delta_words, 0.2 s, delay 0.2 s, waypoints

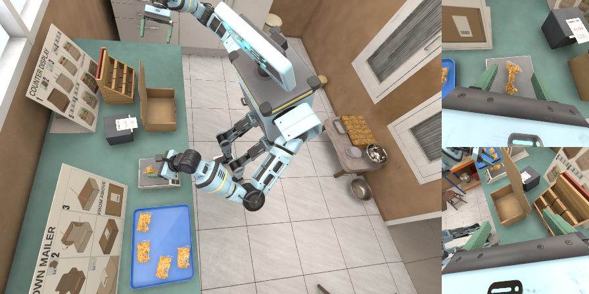R -182 691 927, -9 64 -76, -99 0 11, 110. L -123 886 356, -69 71 13, 19 0 98, 72. Base. Camera 987, 16 87 47, 98 -18 0

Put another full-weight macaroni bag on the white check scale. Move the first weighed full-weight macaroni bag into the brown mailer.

R right 0 tipaway 0 L up 11 tipaway 0 B500500500
